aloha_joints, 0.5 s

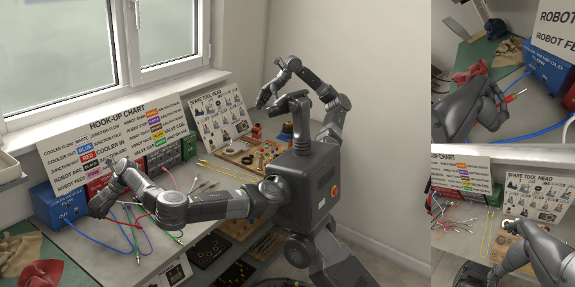R joints 143 72 -88 101 -58 95 -121, 397 -280 331, -27 55 -79, 94 -3 -34, 96, tips 15 -12 123, 21 106 124, 4 106 125, -13 107 122, -28 104 102. L joints 121 65 -113 84 -120 83 -70, 577 542 83, 25 -3 -97, -9 -100 0, 0, tips 18 -38 106, 19 -53 109, 7 -45 62, -10 -43 56, -22 -42 51. Torso joints 168. Base. Camera -436 1108 974, 56 -68 -47, -77 -64 2
[2.116, 1.142, -1.973, 1.473, -2.101, 1.455, -1.217, 0.00, 0.018, -0.038, 0.106, 0.019, -0.053, 0.109, 0.007, -0.045, 0.062, -0.010, -0.043, 0.056, -0.022, -0.042, 0.051, 2.504, 1.249, -1.538, 1.761, -1.014, 1.663, -2.114, 1.00, 0.015, -0.012, 0.123, 0.021, 0.106, 0.124, 0.004, 0.106, 0.125, -0.013, 0.107, 0.122, -0.028, 0.104, 0.102, 0.168, 0.000, 0.000, 0.000]

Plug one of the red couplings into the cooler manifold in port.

[1.945, 0.979, -1.977, 1.186, -2.077, 1.337, -1.163, 0.00, 0.021, -0.058, 0.094, 0.024, -0.033, 0.094, 0.006, -0.045, 0.062, -0.011, -0.043, 0.055, -0.022, -0.042, 0.050, 2.504, 1.251, -1.538, 1.762, -1.013, 1.663, -2.114, 1.00, 0.015, -0.012, 0.123, 0.021, 0.106, 0.124, 0.004, 0.106, 0.125, -0.013, 0.107, 0.122, -0.028, 0.104, 0.102, 0.168, 0.000, 0.000, 0.000]
